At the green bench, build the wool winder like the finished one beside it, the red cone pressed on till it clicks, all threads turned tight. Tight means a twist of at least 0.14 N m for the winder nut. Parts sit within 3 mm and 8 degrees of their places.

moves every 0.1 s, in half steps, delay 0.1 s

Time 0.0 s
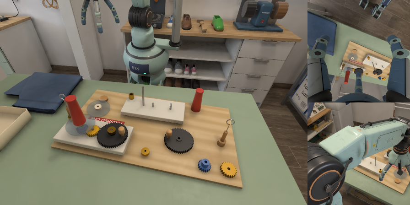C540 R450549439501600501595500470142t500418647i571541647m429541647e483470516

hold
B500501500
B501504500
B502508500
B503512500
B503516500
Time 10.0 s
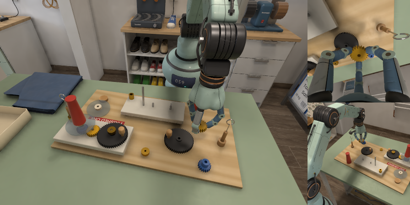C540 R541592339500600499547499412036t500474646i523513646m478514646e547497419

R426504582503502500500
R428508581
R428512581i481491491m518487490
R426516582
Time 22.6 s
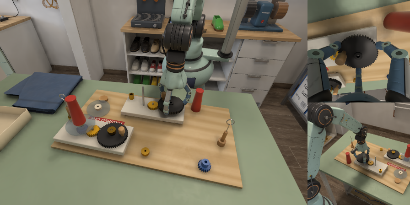C540 R523604376500600500560500420092t500446647i545526647m452527647e541484438

R500510500
R500512500
R500512500
R500510500
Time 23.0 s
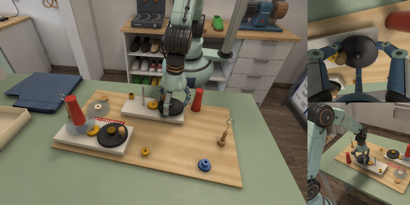C540 R523606376500600500560500420092t500446647i546526647m453527647e541485436

R500510500
hold
hold
hold
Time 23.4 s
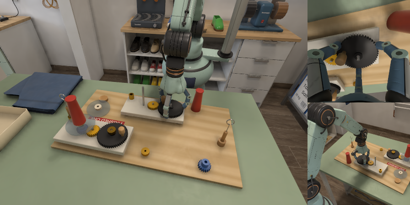C540 R523608376500600500560500420092t500446646i546526647m453527647e541486435

R500502500t500513499i481491497m519491498
R500502500500498500500t500504500i493497500m507497500
Rt500499500i501500500m499501500
Rt500497500i503501500m497502500
R500500500t500495500i504502500m496502500
R500496500t500491500i509506500m492505500
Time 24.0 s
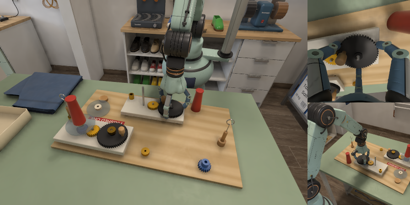C540 R523608376500600500561500421096t500444646i548527646m451528647e541486435

R500486500t500493500i507505500m495503500
R500478500t500496500
R500474500i501501500
R500474500
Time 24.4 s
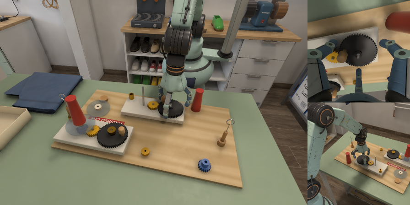C540 R523605376500600500561500421112t500436647i555532647m445532647e541485437

R500484500
R500494500
hold
hold
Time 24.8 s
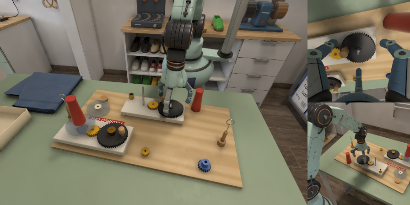C540 R523602376500600500561500421112t500436647i555532647m445532647e542483439

R498492499t500507500i495497500m505497500
R498482499t500513500i490494500m510494500
R496470492i490494500m510494500
R494464485i490494500m510494500
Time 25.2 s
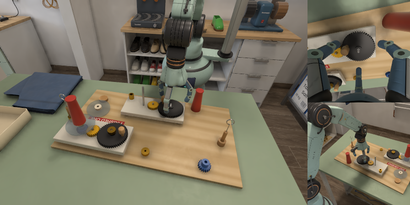C540 R523600376500600500561500421101t500442647i551530647m449530647e542483440

R486468475t500503500i490494500m510494500
R480472463t500503500i490494500m510494500
R476482452t500505500i490494500m510494500
R472494444500498500500t500511500i495497500m504497500
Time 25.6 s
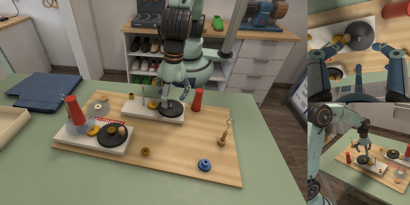C540 R519592369500600500561500421075t500450647i538522647m462522647e542483439

R470502440t500512500i495497500m505497500
R468508439t500501500i498499500m502499500
R468514439t500503499i490494498m510494498
R470518440499498502500t500504500i498499500m502499500
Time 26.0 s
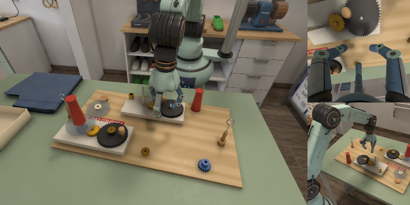C540 R513593356501600500562500421062t500459647i533519647m467519647e538490430

R471522441t500509499i493496498m508496498
R471524441t500503501i503502501m498502501
R470526443t500501500
R471528446m496502501
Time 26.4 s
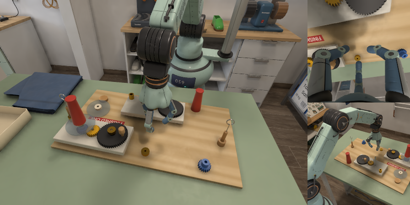C540 R506598343500600500563500422051t500465647i528516646m472516646e533501419

R475530449
R478528456500498500500
R482526464
R486524475
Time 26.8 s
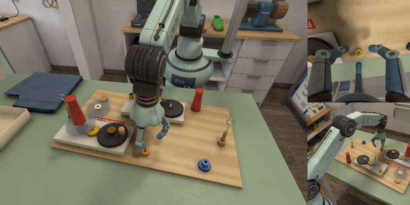C540 R501604333500600501563500423055t500465646i531518647m469518647e529514411

R492518484
R496512492
R500508497
R500504500
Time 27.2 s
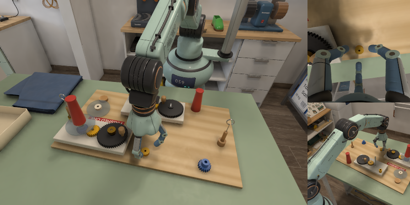C540 R499607330500600501563500423055t500465646i531518647m469518647e528520407

hold
hold
hold
R500514497t500504500i495497500m505497500
R500528493
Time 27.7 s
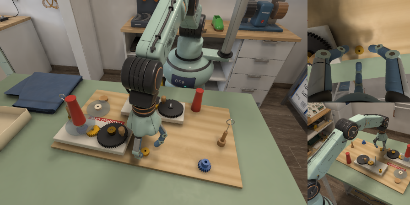C540 R499608330500600500563500423055t500465646i531518647m469518647e528520407

R501534496t500504500
R501530498t500504500i496498500m504498500
R500518500t500502500i497498499m503498499
Rt500507498i490494496m510494496
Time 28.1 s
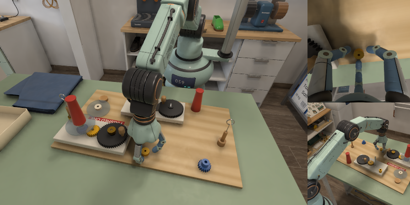C540 R499614329500600501563500423044t500469646i526515647m474515647e527524405

Rt500503499i496497498m504497498
Rt500509497i489494496m511494496
Rt500498501i504502502m496503502
hold
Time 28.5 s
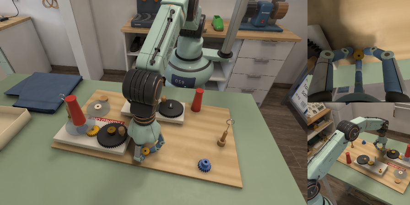C540 R499615329500600500563500423029t500475645i519511644m481510644e527524405

Ri507505503m492505503
Ri504502501m496502501
Rt500504501i497498501m503498501
hold
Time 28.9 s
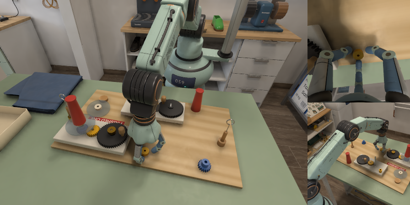C540 R499615329500600500563500423039t500472646i524514647m476514646e527524405

R497500500t500504500
Rt500505500i495497500m505497500
Rt500505500i494497500m505497500
Rt500505500m505497499
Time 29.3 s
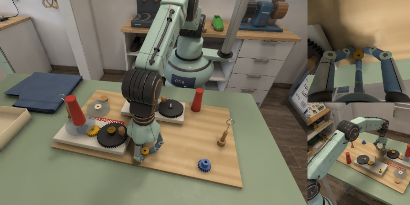C540 R499615329500600500563500423027t500478647i519511647m481511647e527524405

Rt500500499i498499499m505497499
Rt500504498i494497497m505497497
R500498500500498500500t500509496i488493493m511494494
R504486505500494500500t500511496i486492493m512493494
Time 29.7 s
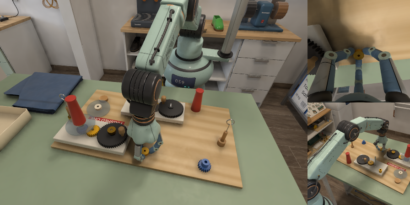C540 R499615329500600500563500423023t500480646i517510647m484509647e527524405

R506472515499488502500
R518464536499472502500i488493494
R530462557500454500500m512493494
R537460575500442500500i487493494m513493493
